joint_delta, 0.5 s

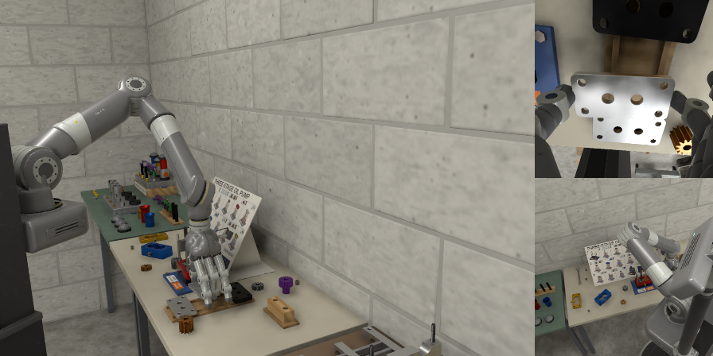R joints 3 61 -55 124 66 54 -7, 326 -330 59, 0 0 -100, -51 -86 0, 107, tips 0 -68 176, 30 100 174, 0 62 178, -30 100 174. Torso joints 867. Base. Camera -707 -1123 645, 86 47 -21, 48 -88 -3

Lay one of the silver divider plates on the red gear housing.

R333381373607381522598485t500527500i500496501m500459496r500494502 B500500500
